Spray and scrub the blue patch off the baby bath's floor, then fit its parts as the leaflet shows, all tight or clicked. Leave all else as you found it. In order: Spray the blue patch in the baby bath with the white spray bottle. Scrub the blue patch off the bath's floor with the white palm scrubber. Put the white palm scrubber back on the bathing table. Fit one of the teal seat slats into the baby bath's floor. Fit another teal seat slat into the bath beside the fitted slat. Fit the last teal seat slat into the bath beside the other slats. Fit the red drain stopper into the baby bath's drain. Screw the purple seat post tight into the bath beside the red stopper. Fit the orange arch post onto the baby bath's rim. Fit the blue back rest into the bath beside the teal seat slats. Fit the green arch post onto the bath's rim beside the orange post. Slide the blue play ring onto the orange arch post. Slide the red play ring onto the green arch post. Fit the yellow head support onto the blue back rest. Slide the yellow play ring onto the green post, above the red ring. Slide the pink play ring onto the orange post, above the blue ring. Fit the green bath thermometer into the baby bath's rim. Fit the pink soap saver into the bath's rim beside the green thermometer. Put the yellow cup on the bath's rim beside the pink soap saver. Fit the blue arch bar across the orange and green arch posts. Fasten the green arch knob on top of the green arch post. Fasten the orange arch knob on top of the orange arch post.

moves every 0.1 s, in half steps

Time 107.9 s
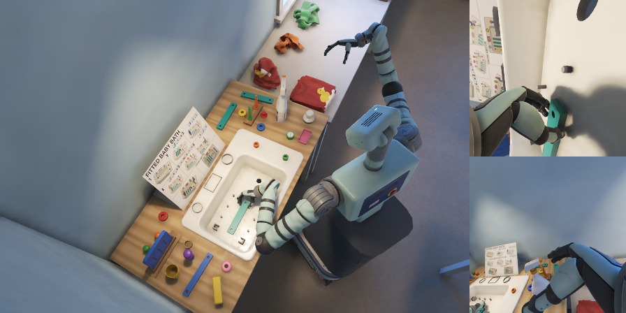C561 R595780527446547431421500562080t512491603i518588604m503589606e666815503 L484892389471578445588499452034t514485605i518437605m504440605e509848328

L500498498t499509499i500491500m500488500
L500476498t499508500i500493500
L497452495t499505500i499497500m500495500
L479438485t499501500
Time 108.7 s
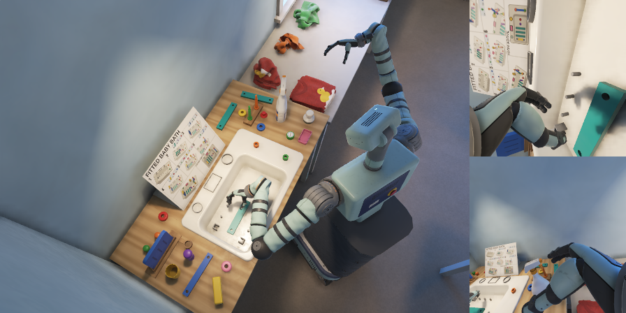C561 R594780527446547431421500562080t512491603i518588604m503589606e666815503 L472872381471579446588499452049t513492604i518431605m504430605e505831319

L437444460
L444452464
L457462470
L477478483
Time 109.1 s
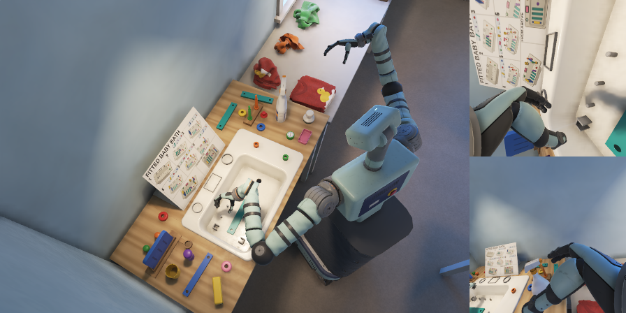C561 R595780526446547431421500562080t512491603i518588604m503589606e666815503 L460861373471579446588499452049t513491604i518431605m504430605e506820313

hold
hold
hold
hold
B505500505
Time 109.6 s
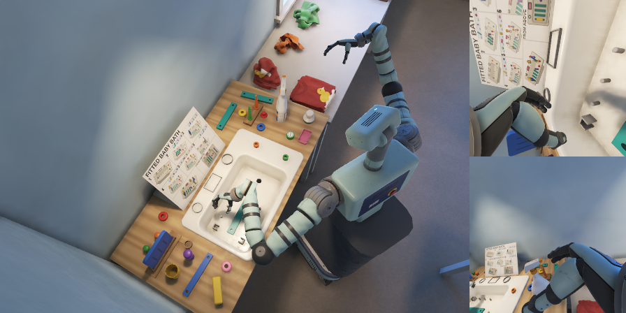C561 R594780527446547431421500562080t512491603i518588604m503589606e666815503 L459860373471578445588500452049t513491604i518431605m504430605e507820312

B516499517
B530499533
B542499545
B549499552
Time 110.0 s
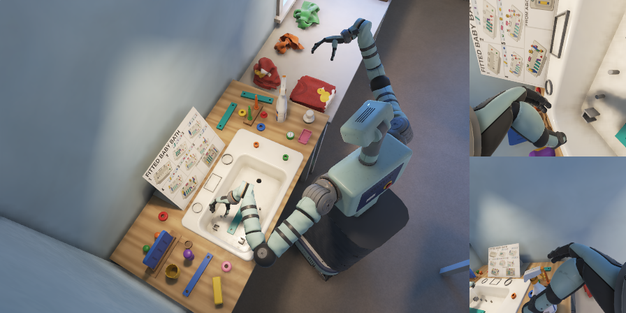C561 R576779533452548426416499554080t512491603i518588604m503589606e648815517 L455860368475579443592500460049t513491604i518431605m504430605e507820313

B550499554
B545500549
B535500539
B522499525
